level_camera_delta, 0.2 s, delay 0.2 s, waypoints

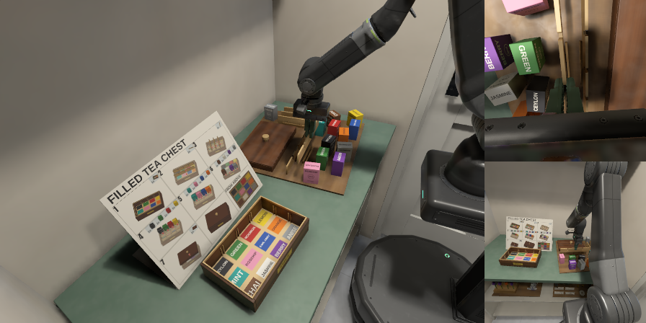R 179 554 785, -1 100 0, -89 -1 46, 4. Base. Camera 667, -7 64 77, 99 11 0

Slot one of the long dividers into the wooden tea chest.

R451456420499501499496 B500499500
